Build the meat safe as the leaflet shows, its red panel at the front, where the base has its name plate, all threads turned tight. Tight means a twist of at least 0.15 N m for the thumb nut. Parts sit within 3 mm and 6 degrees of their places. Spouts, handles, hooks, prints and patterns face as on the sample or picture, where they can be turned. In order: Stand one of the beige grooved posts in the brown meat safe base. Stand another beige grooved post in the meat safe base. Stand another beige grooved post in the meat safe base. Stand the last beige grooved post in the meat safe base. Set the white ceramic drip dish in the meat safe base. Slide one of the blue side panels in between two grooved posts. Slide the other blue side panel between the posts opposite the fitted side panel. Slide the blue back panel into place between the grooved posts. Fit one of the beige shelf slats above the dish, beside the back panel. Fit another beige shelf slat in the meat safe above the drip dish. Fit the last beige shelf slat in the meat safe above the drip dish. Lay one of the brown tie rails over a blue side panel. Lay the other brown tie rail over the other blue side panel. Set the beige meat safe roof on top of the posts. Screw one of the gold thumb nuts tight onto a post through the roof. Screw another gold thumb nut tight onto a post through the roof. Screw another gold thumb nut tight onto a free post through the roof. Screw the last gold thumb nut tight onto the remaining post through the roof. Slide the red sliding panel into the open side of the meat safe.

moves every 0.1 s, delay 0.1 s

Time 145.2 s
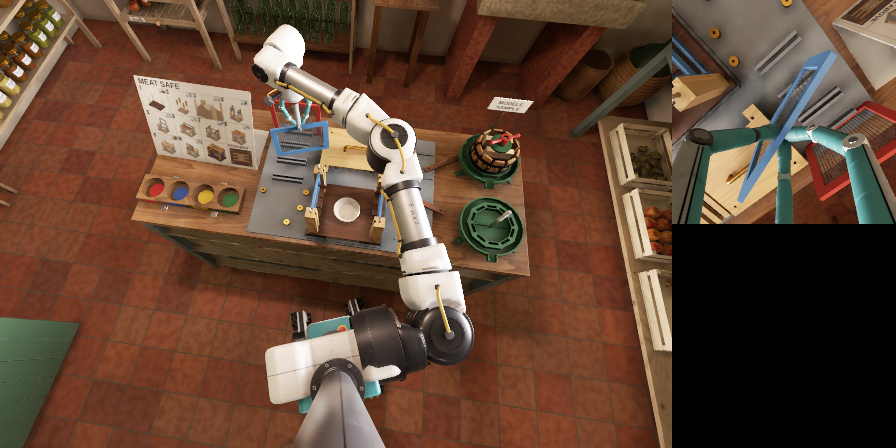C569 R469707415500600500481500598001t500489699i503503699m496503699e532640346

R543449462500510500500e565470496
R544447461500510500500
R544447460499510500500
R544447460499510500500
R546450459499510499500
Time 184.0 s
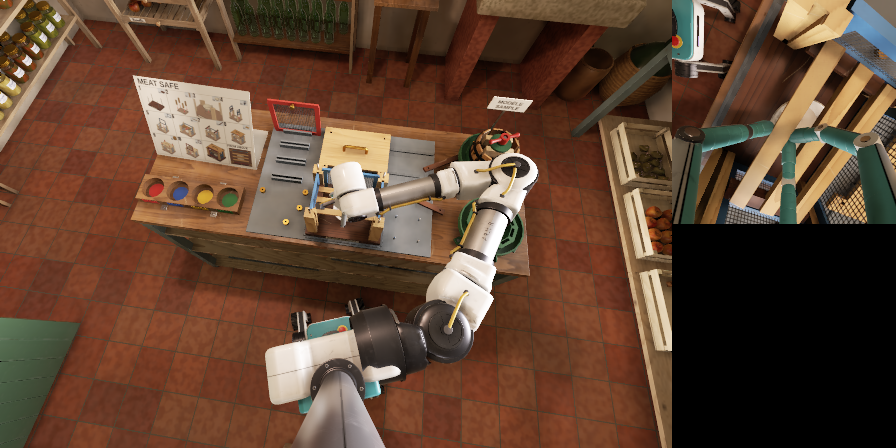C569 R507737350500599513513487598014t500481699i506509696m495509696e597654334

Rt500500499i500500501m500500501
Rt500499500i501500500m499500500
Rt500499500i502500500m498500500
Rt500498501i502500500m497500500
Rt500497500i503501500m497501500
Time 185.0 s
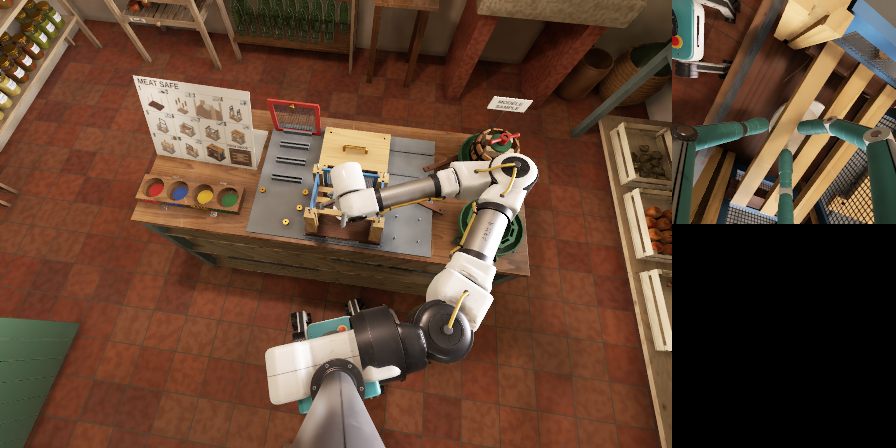C569 R506737350500599513513487598034t500475699i518513698m482513698e597654334

R499489499
R505477501500501500500
R515465504499502500500e517480488
R530455509499504501500
R545451514498506501500
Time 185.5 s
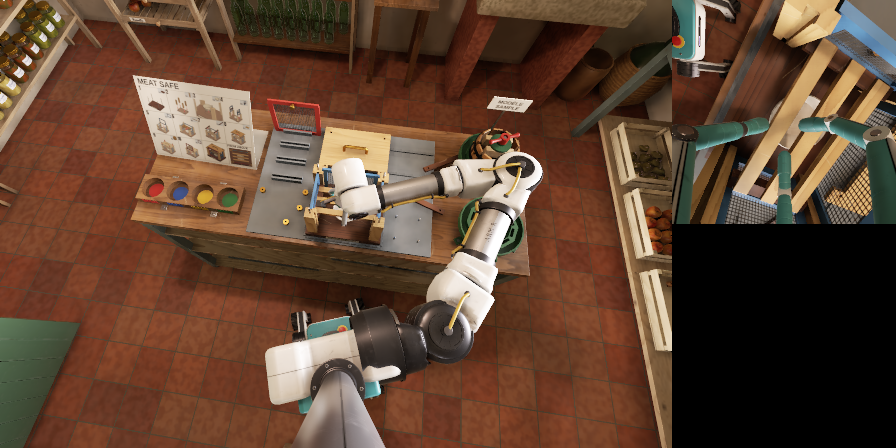C569 R507734350500599513513487598037t500475699i521513699m479513699e599651333

R559454518497508501500
R567460521496510501500
R573467523496511501500
R576474524496511500500e541497453
R574491524496511500500
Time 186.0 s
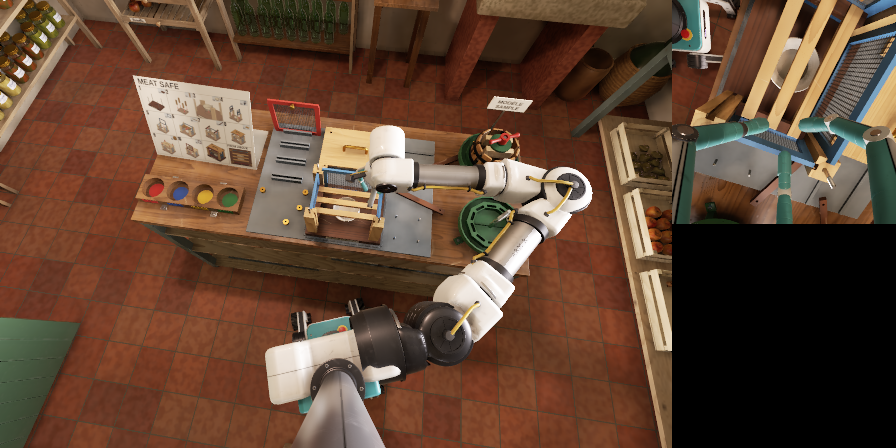C569 R530716358499600509524492597037t500475699i521513699m479513699e616645319

R568515522496510500500
R561539519497509500500
R555555517497508499500
R551563515498507499500
R548566514498507499500
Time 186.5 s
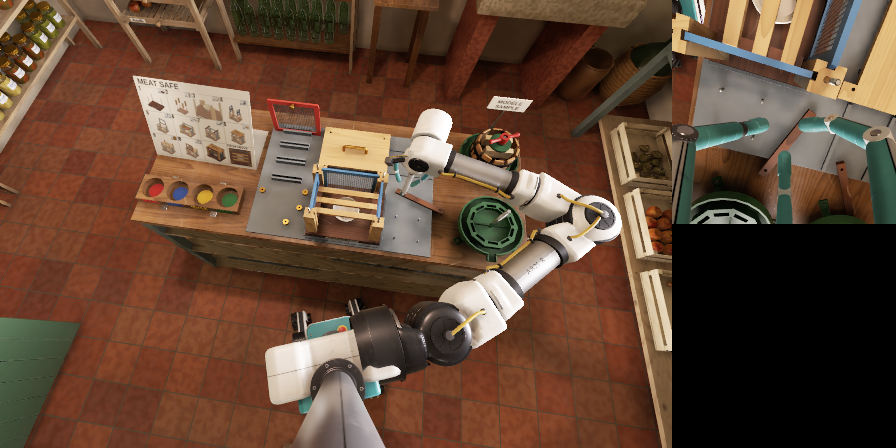C569 R556722367499600503537497593037t500475699i521513699m479513699e627649305

R546565514499507499500
R542561513499506499500e504512493
R535551510499505500500e502509496
R526537507e501505498
R517524504500502500500
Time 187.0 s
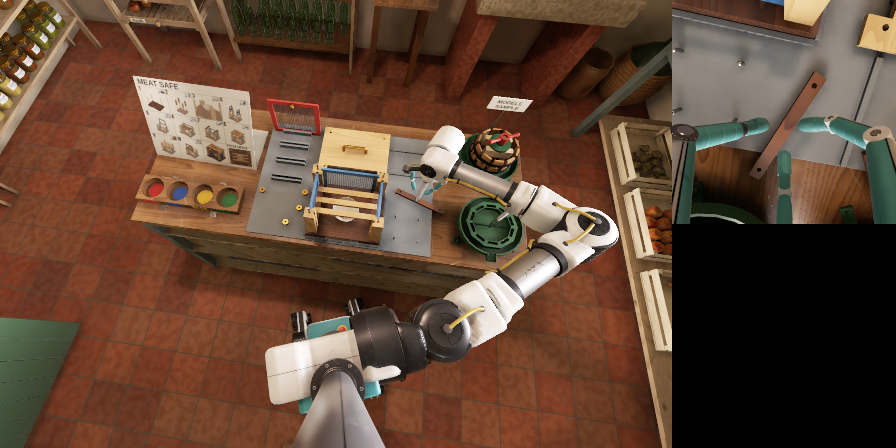C569 R574747373500600500545500589037t500475699i521513699m479513699e629655301

hold
hold
hold
hold
hold
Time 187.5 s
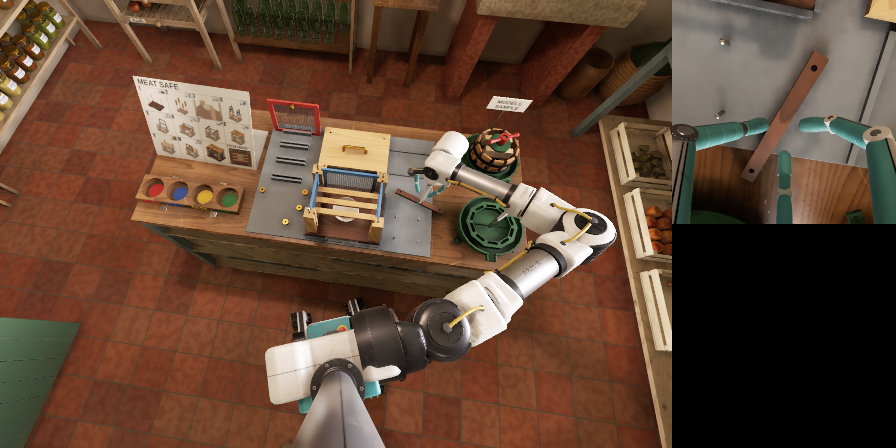C569 R578754374500600500547500588037t500475699i521513699m479513699e629656301

R499503499t500499500i502501500m499500500
R500508499
R500515499500501499500i501500500
R500520499m499500500
R499520499
R499517499
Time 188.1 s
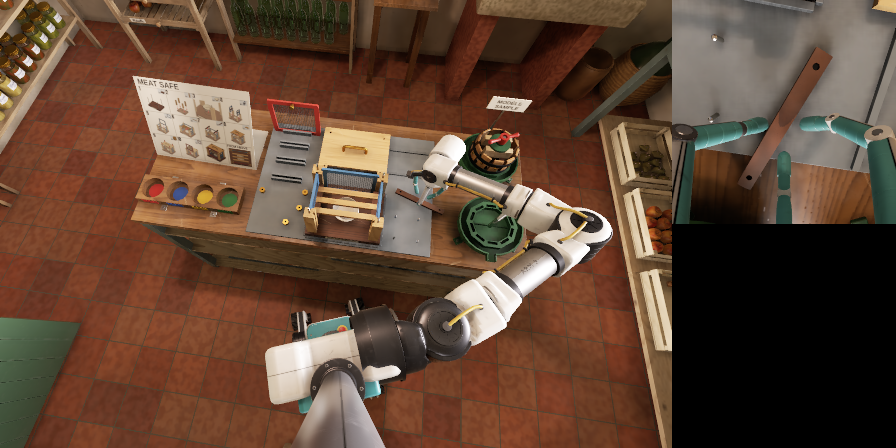C569 R578759375500600500547500588040t500474699i523513699m477513699e628657302

R499511499
hold
hold
hold
Rt500502500i498499500m502499500
Rt500504500i496498500m504498500
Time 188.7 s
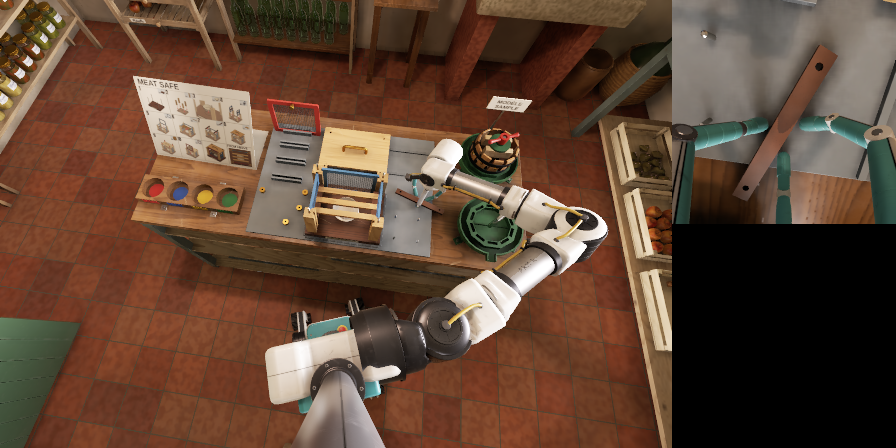C569 R578762375501600500548500588039t500474699i523513699m477513699e628658303

hold
Rt500504500
Rt500504500i496498500m505498500
Rt500504500
Ri496498500
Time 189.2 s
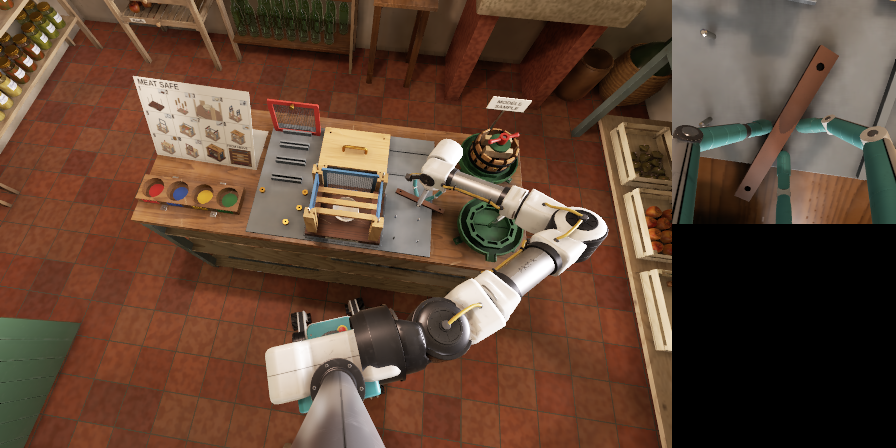C569 R579762375501600500548499588032t500479699i519511699m478512699e627658303

Rt500499500i501500500m505497500
hold
hold
Rm506497499
hold
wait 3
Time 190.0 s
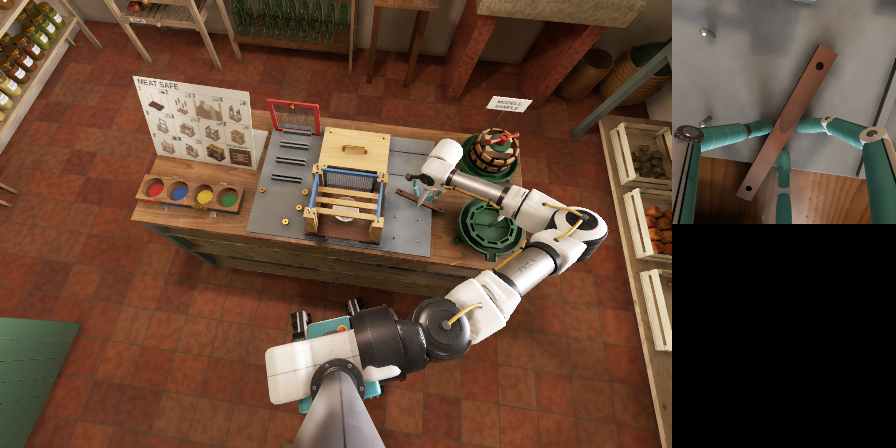C569 R579762375501600500548499588031t500479699i519511699m480512700e627658304

Rt500515495i481489493m520489493
Rt500531487i462478481m539478481
Rt500543479i452471470m547471470
R499498499t500537483i475476484m524476484
R499492499t500528489i477480486m522480486
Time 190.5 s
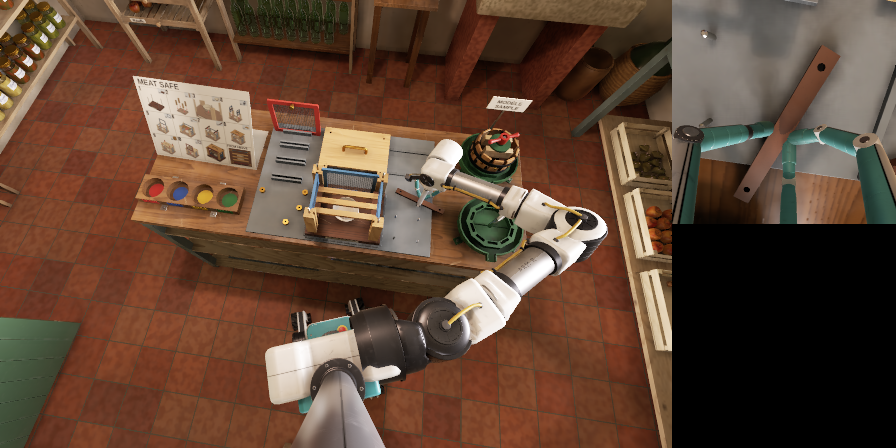C569 R578763375501600500548500588012t500482697i504509695m497509695e627659303

R499484499t500526491i479480488m521481488
R499469499t500525491i480481488m520481488
R498454498500498500500i481482489m519482489
R494438497500494500500t500524492i482482490m518482490
R490428495500489500500i482483490m517483490
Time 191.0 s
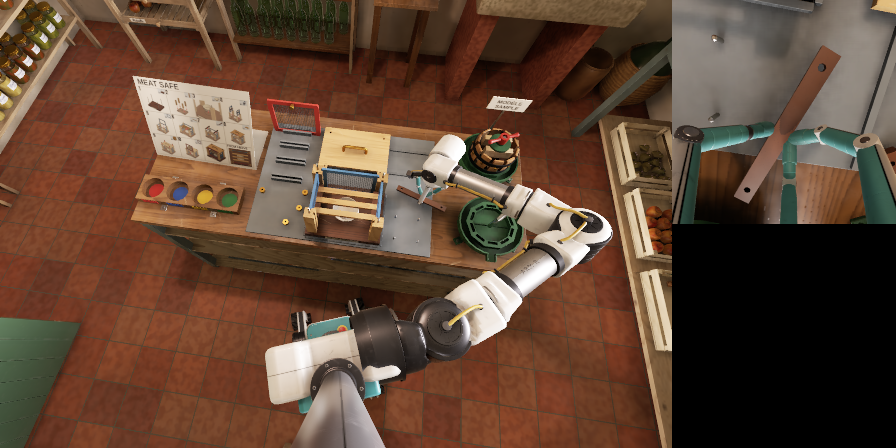C569 R578755375500600500547500588012t500482698i504509695m496509695e628657302

R486422494500485500500t500523492i483483491
R484421493500482500500t500523492i484484491m516484491e501483499
R480423491500476499500t500522492m515484491e499483503
R475429489499471499500i485485492m514485492e495483506
R470443487499464499500t500521493e493485509
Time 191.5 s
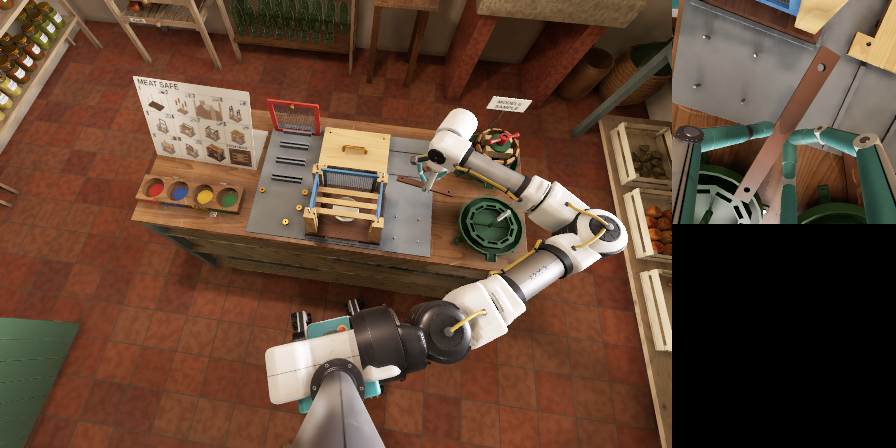C569 R573727373500600501529499596013t500482698i504509695m496509695e630651300

R466459485499459500500
R464473484499456500500
R463481484499455500500
R462486484499455500500
R461488484499455500500
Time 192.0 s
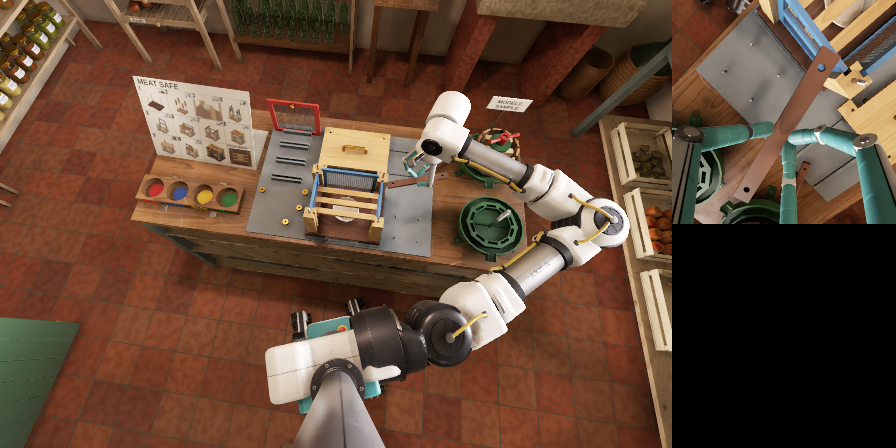C569 R561710367500600500475500597013t500482698i504509695m496509695e627646304

R462491484499455500500
R462492484499455501500e489492514
R462495484499455501500
R462496484500455501500
R463498484500457501500
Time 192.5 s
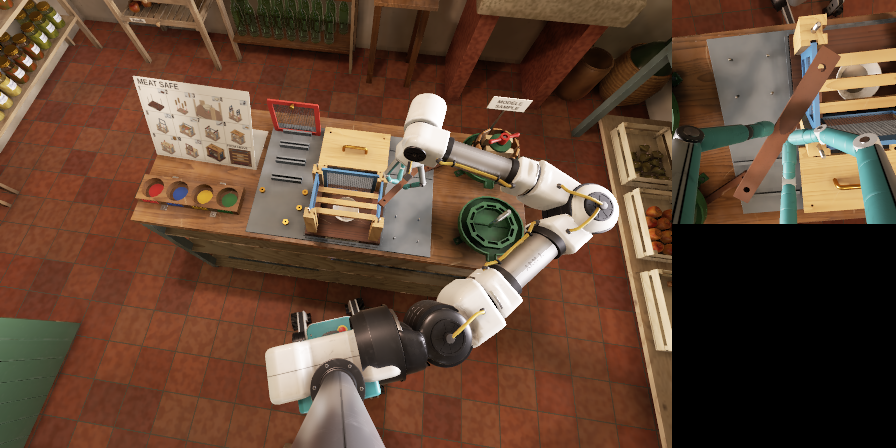C569 R546707361500600499424500564013t500482698i504509695m496509695e622643311

R466500485500460501500
R473503488500468500500
R481505491500477500500t500520494
R489504494500487500500
hold
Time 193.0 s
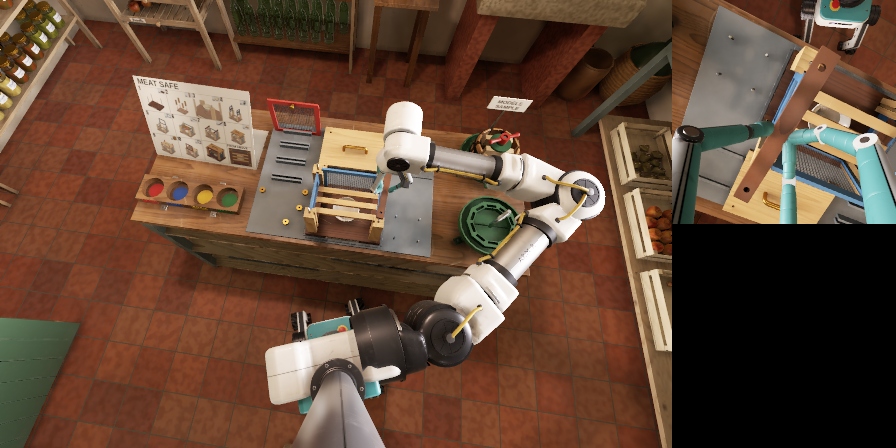C569 R535707356500600500402500519013t500482698i504509695m496509695e617642317

Rt500521493i487486493m513486493
Rt500520493i488487493m512487493
Ri489487494m511487494
Rt500519494
hold
R499501499500500498500
R498502499500499496500
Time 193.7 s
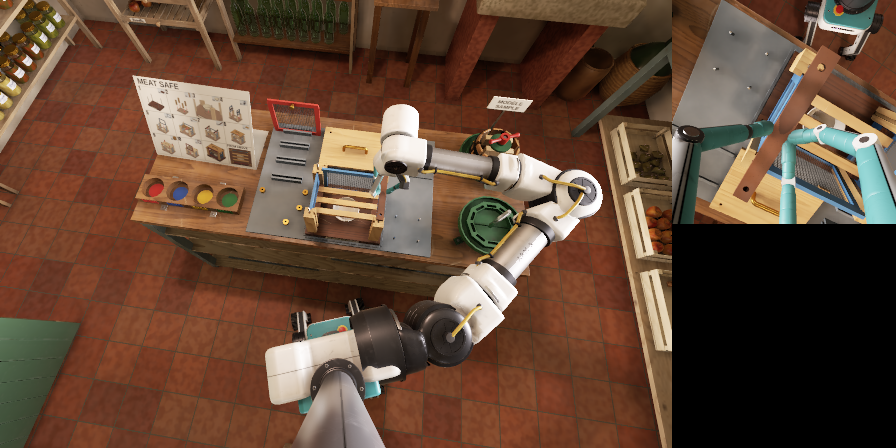C569 R533708356500600499401500514013t500481698i504509695m496509695e616643318

R498504499500499495500m511488494
R498504498501499494500
R499503498i490488494m510488494
Rt500518494
hold
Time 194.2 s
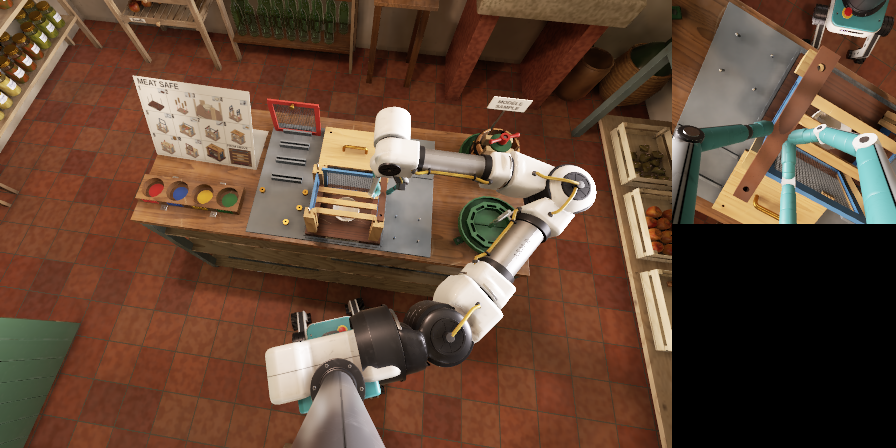C569 R534710356506600500401506513013t500481698i504509695m496509695e614643320

Rt500519494i489487494
Rm511487494
hold
R499499499
R498501499500500499500
R498504499500500498500
R498506498
R499506499
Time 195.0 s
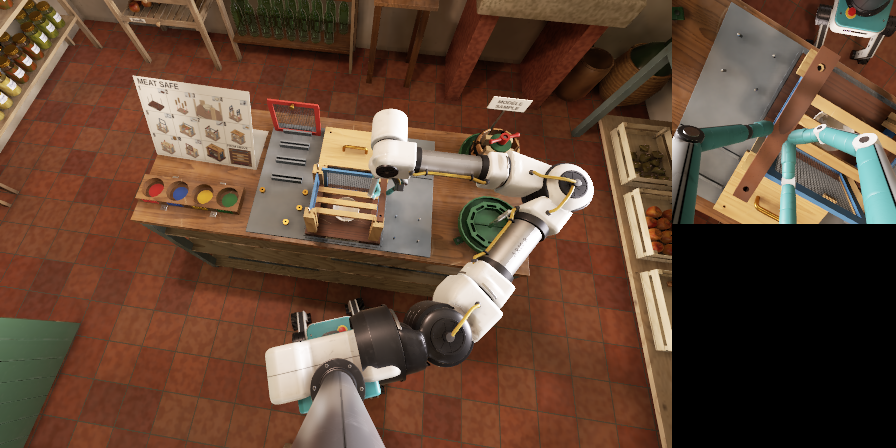C569 R534711356507600500401507513013t500481698i504509695m496509695e613643321

R499506498m510488495
R499506499
R499507498
R499507499t500518494i490488495m510488494
R499507499
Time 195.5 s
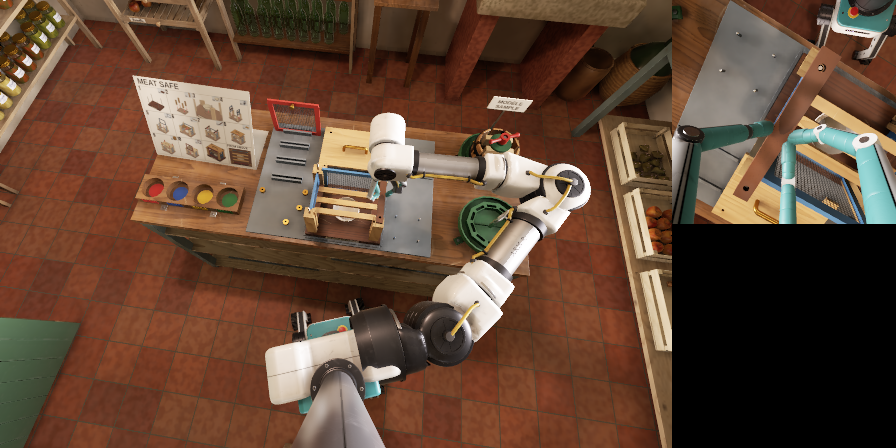C569 R534714356508600500401508513013t500481698i504509695m496509696e612644322

R499506499
R499506499
R499506498
R499507498
R499507499
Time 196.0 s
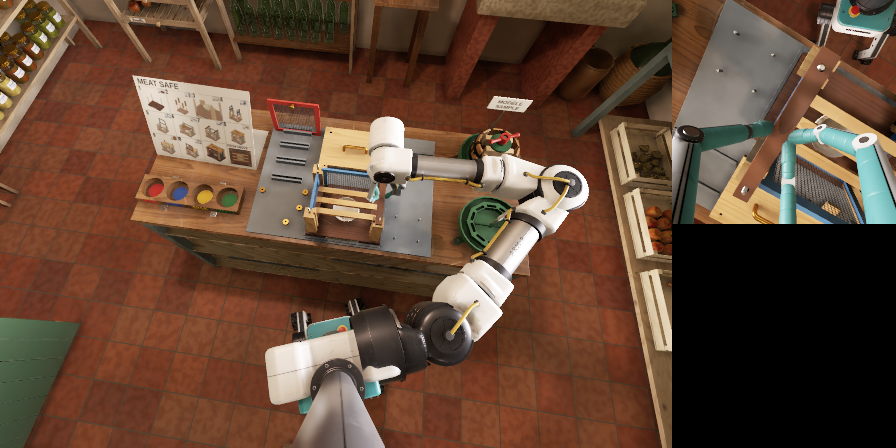C569 R534717356508600500401508513013t500481698i504509695m496509695e613645322

R499507499
R499506499
R499506498
hold
hold
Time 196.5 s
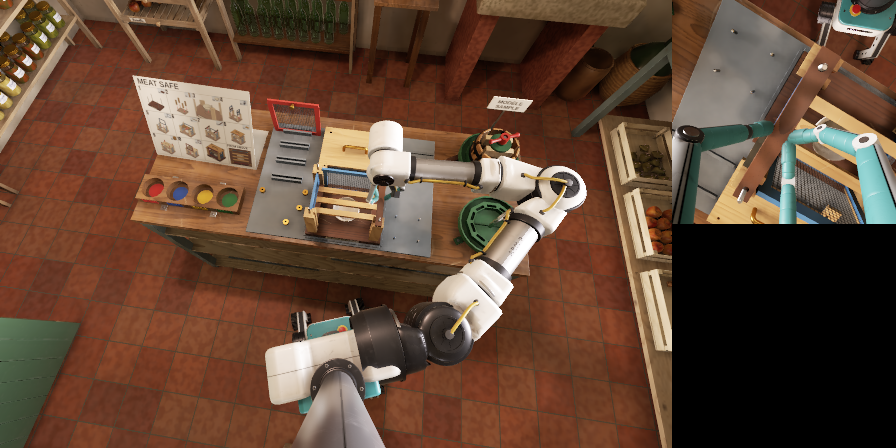C569 R534720356508600500401508513013t500481698i504509695m496509695e613647322

R499500499
Re502497498
hold
hold
hold
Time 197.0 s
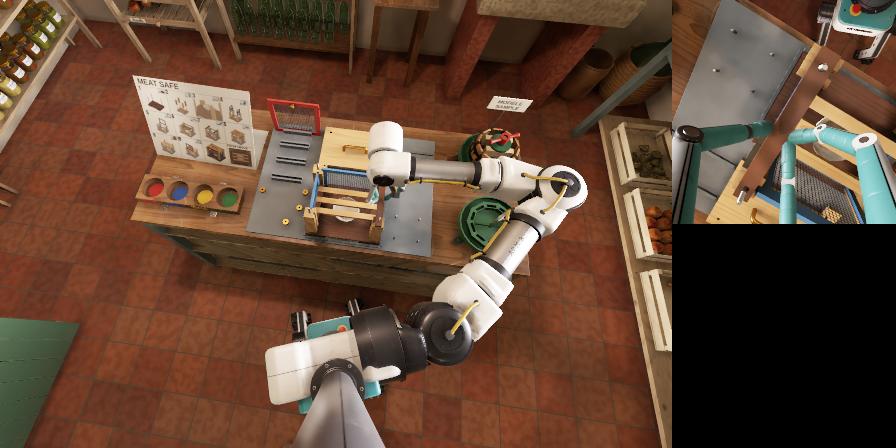C569 R534720356508600500401508513013t500481698i504509695m496509695e613646322

hold
Rt500514496i492491496m508491496
Rt500505499i497497499m503497499
Rt500499500i501500500m499500500
Rt500499500i501501500m499501500
Rt500499500i502501500m498501500
Rt500498500i502501500m498501500
Rt500494500i508503501m492503501
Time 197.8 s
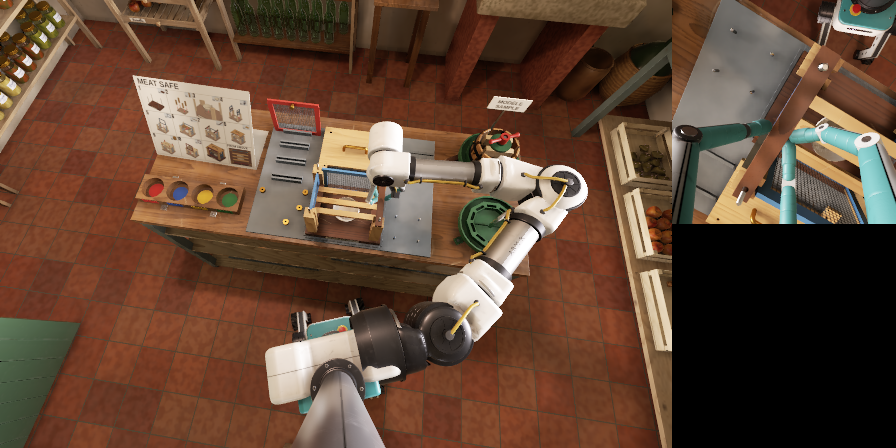C569 R534721356508600500401508513018t500479699i506510696m494510696e613646322

Rt500492500i513504502m487503502
Rt500496501i513503503m488503503
Rt500500501i509501502m491501502
R500498499
R499492499i502500501m497500501
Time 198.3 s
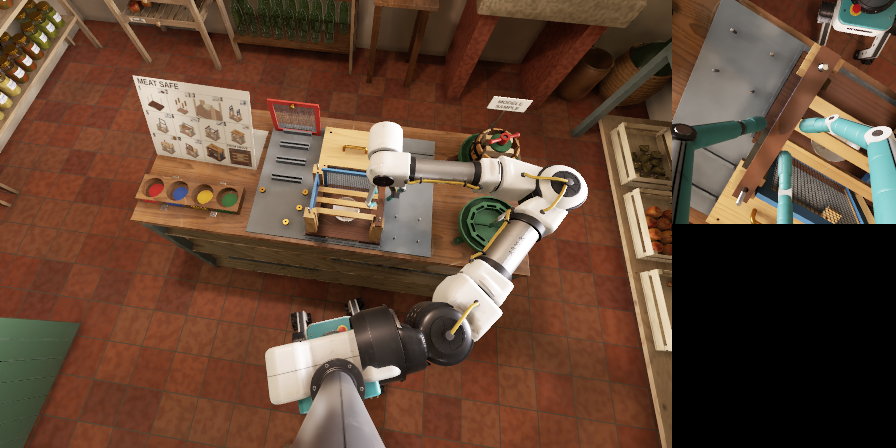C569 R534721356508600500401508513039t500472700i522514699m479513699e613646322

R500484500500501500500i502500501
R507473506500504500500
R517465514501507501500
R533470527501513502500
R546482537501518503500
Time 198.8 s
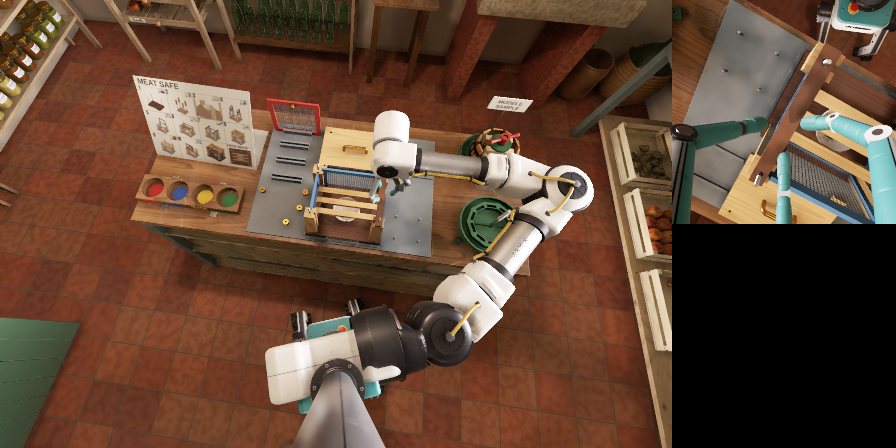C569 R537713359508600500402507518042t500473700i524514700m476514700e614644321

R554502544500521503500
R558518546500522503500e517511481
R558529547500523502500e514511485
R559533547501523502500
R559534547501523502500
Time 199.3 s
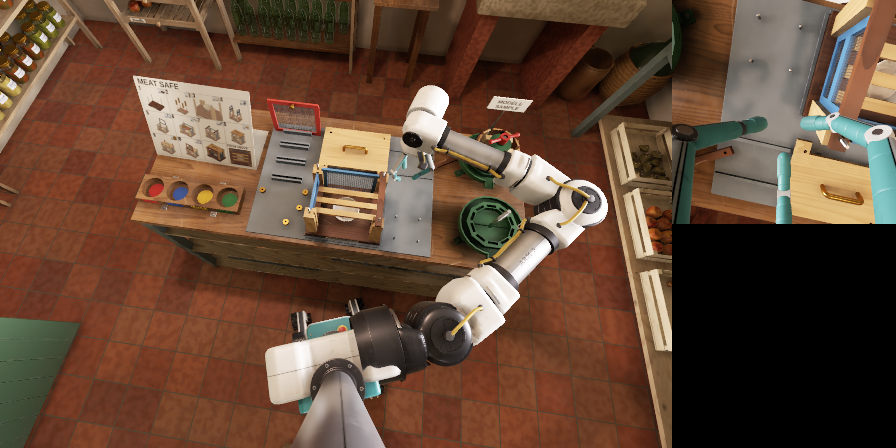C569 R557716376503600498411503545042t500473700i524514700m476514700e620646314

R559534547501523502500
R559535547501523502500
R559535547500523502500
R558535547500522502500e488510514
R558535547500522502500e482511521
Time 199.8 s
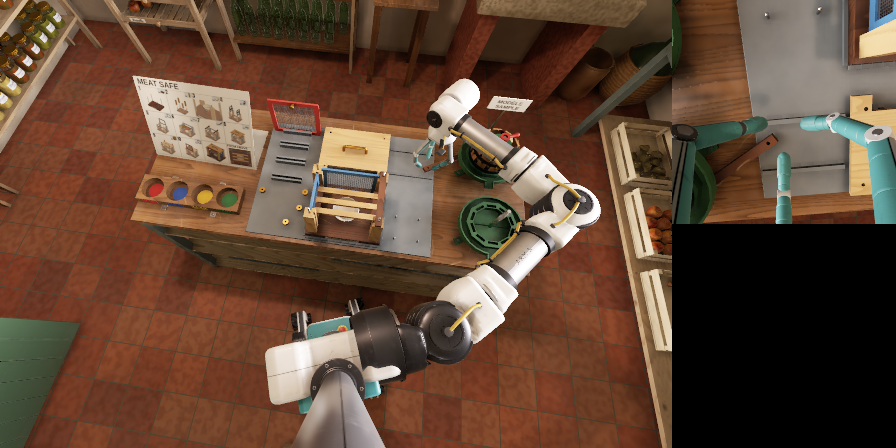C569 R580730396498600497429501570042t500473700i524514700m476514700e620651314

R558534547500523502500e476512525
R557534545500522502500e468514532
R550537539500520501500e462518536
R540538531500516501500e459523534
R525535519
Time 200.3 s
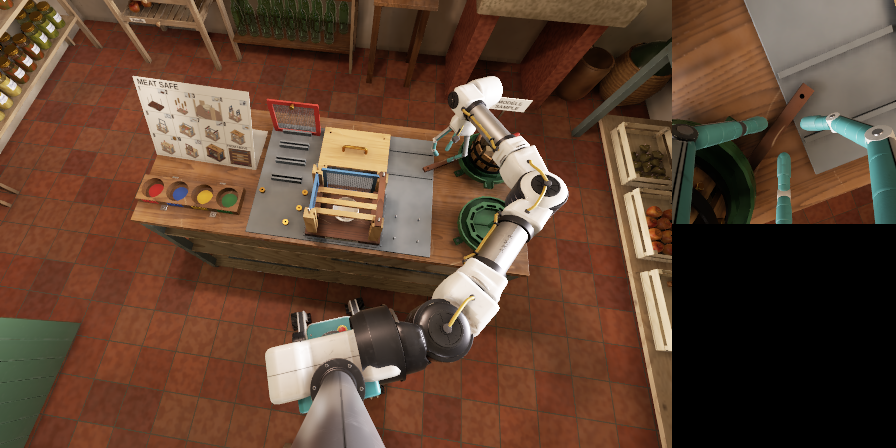C569 R601746414494600496452501588042t500473700i524514700m476514700e610656324

R512527509
R504517502501502499500
hold
hold
hold
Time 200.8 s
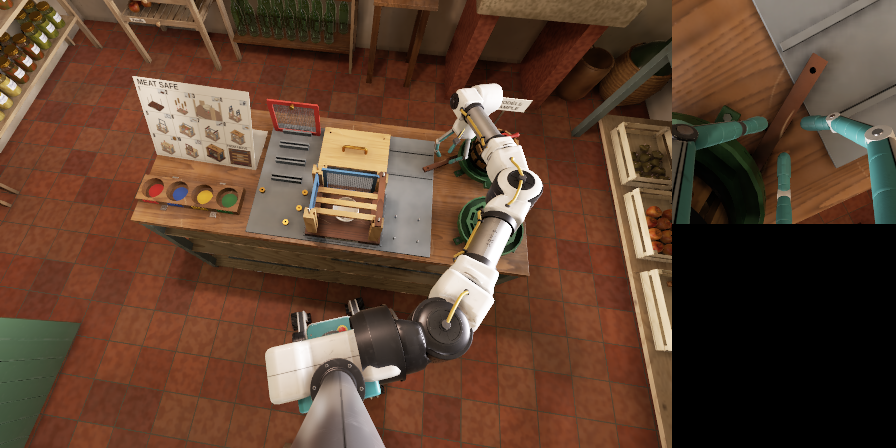C569 R606755418493600497458500591042t500473700i524514700m476514700e602662329

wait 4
R499497497
hold
hold
hold
R497502497t500501500i499500500m501499500
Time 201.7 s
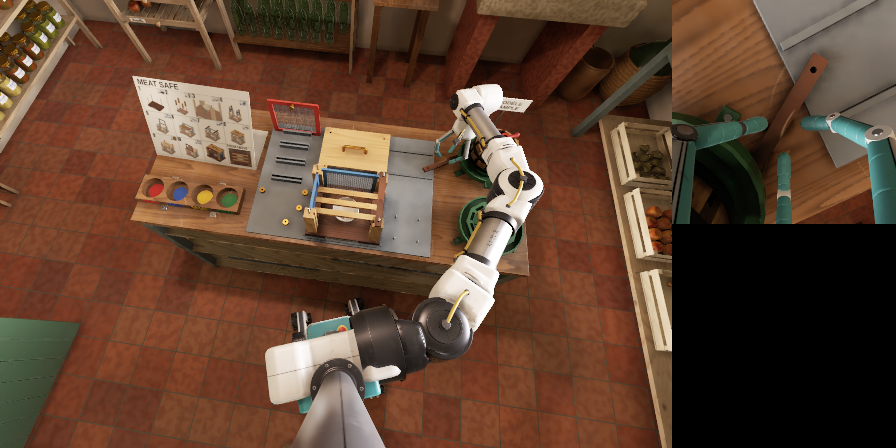C569 R606755418493600497458500591042t500473700i524514700m476514700e603662329

R497507497
R497515497
R497520498
R497520498
R498517498
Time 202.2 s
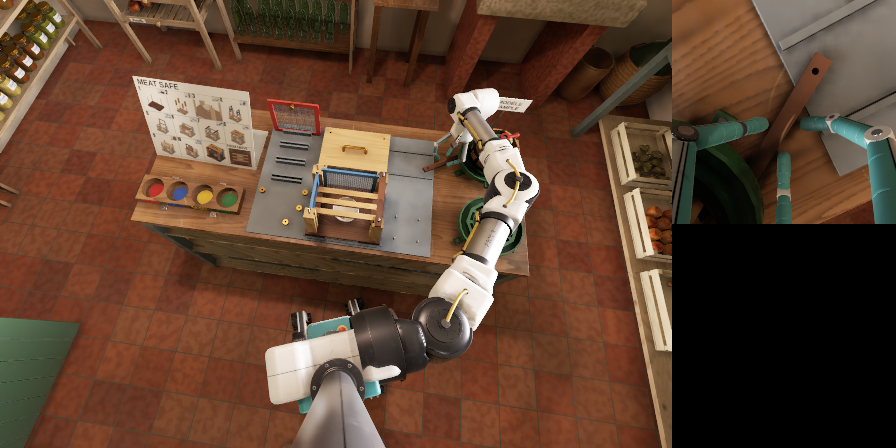C569 R606760418493600497458500591040t500474700i523514700m477513700e602664330

hold
hold
R499500498
hold
hold
hold
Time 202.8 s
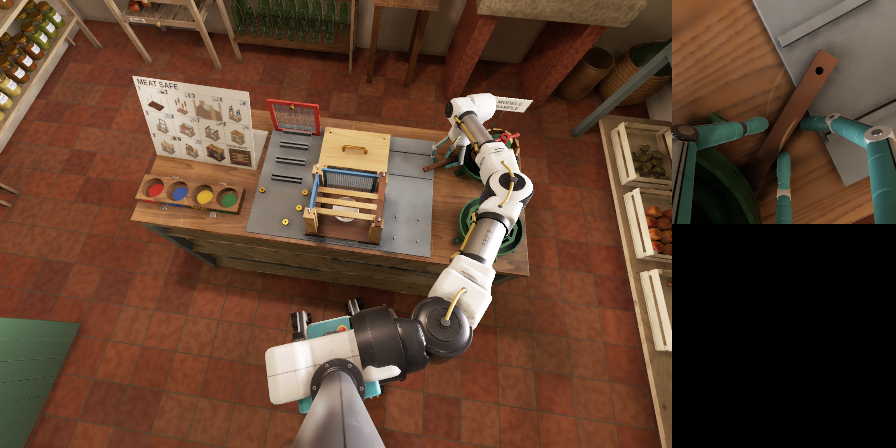C569 R605764418493600497458500591040t500474700i523514700m477513700e600666330

Rt500503500i498498500m503499500
Rt500506500i496497500m505498500
Ri496497500m504498500
Rt500506500i495498500m504497500
Rt500501500i499500500m500499500
Rt500514495i483490494m517490494
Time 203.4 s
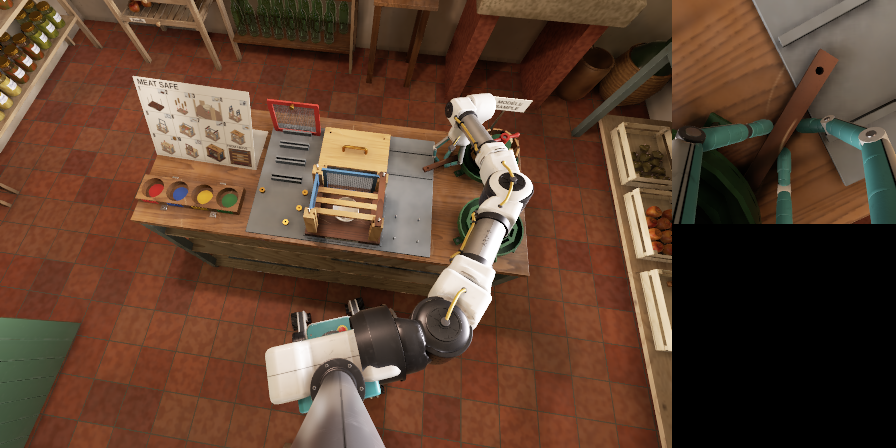C569 R605764418493600497458500591028t500480700i518511700m482511700e600666330

R499497497t500527489i468481485m533481485
R498493497t500531487i466478482m535478482
R495489496t500526490i480482488m521482488
R487487493t500520493i487486493m513486493
R477489489t500517494i492489495m508488495e511492493
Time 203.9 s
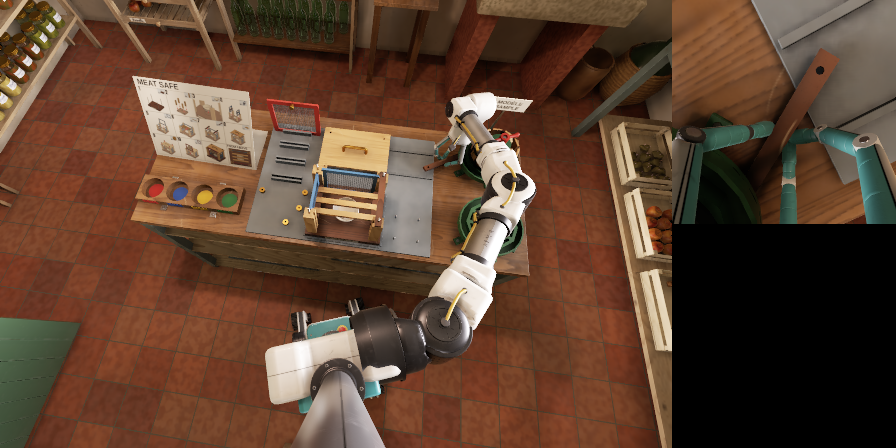C569 R605762417494600497458500591012t500482699i504509695m496509696e601666330

R470491485t500514495i495491497m505490497
R467493482t500513496i497492498m503491498
R465494482t500512496m503492498
R465492482
R467478484500499500500i497492498
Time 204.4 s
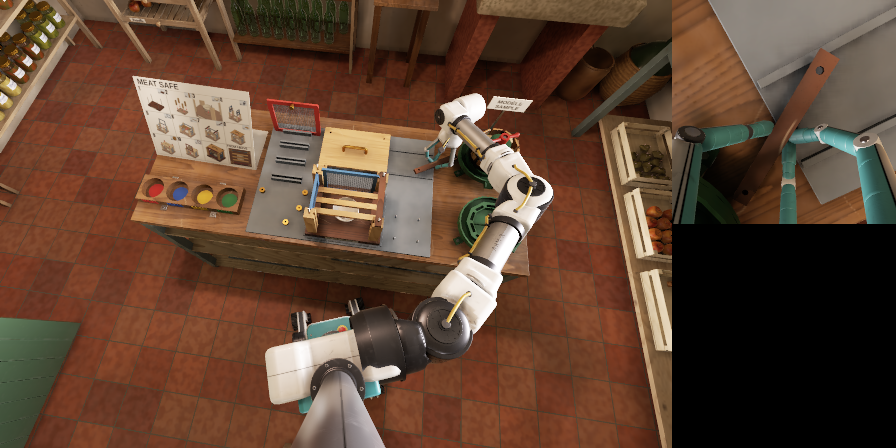C569 R594760412494600497458500591014t500481699i505509696m495509696e607662325

R470461486500497500500
R468445485500495500500e510479492
R464437483500492500500e509475492
R460433482501490499500
R459432481500489499500
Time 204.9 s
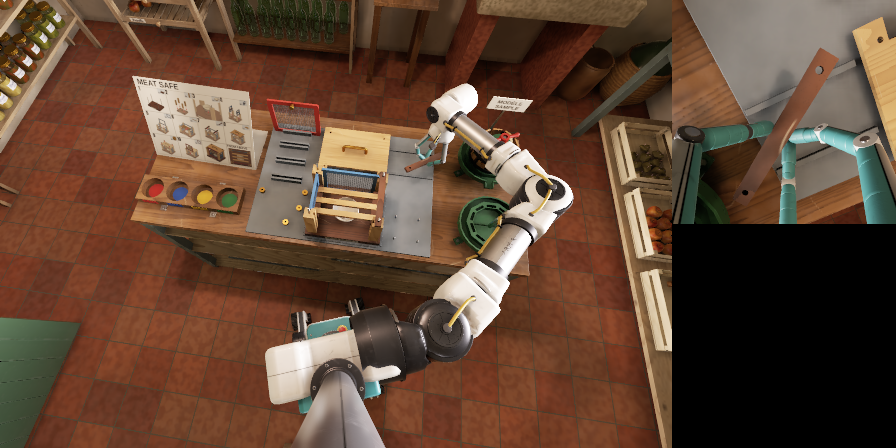C569 R582745407494600497454500589014t500481699i506509696m495509696e612656321

R458432481500489499500t500513496i496492497m504491497
R458432481500489499500
R457433481500489499500
R454436479500489499500e491478506
R447446476500487499500t500514495i495491497m505491496e489479508
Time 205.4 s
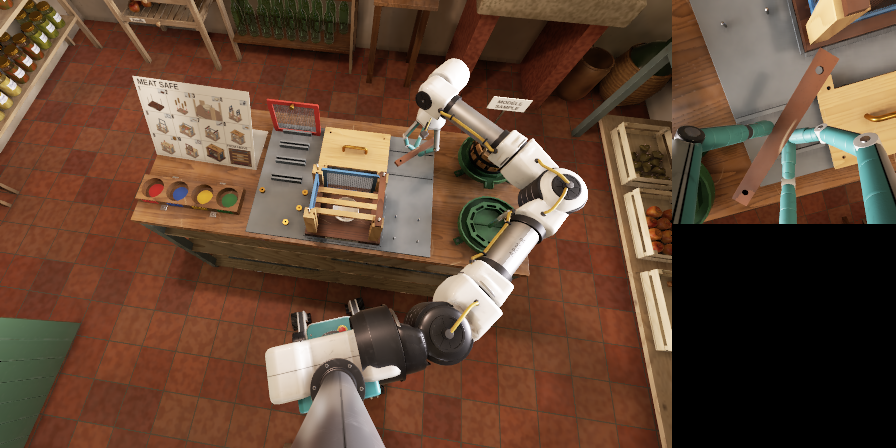C569 R565717400496600498440500580014t500481699i505509696m495509696e613647321

R439459473501484499500e485481512
R432476470501482498500t500515495i494491496m506490496
R428489469500481498500t500517494i491489495m509488495
R426497468500481498500t500520494i488488494m512487494
R425501468500481499500t500520493i487487493m513486493
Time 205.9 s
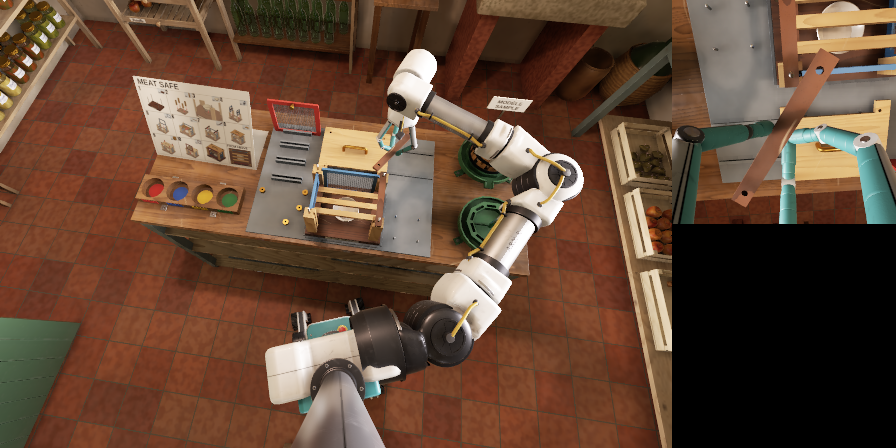C569 R540704389499600498424501565013t500482698i505509695m495509695e607641326

R425502467500481499500e467496523
R424503467500480499500t500519494i489488494m511487494e462493524
R424502467500480498500
R425503467500480498500
R425503467500481498500t500518494i490488495m510488495
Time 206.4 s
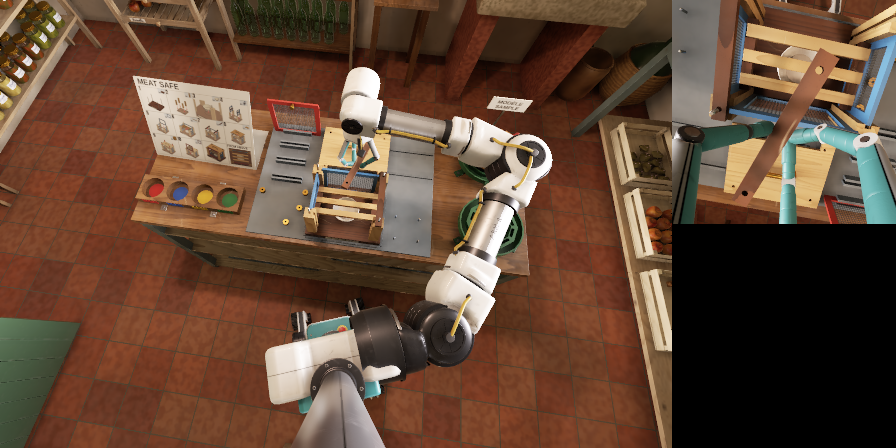C569 R511706377502600499409503542013t500482698i505509695m496509695e593638335

R426503467500481498500
R431502469499482499500e447497519
R439502472499484499500
R454503479500488499500
R469504485500492500500i491489495m509488495
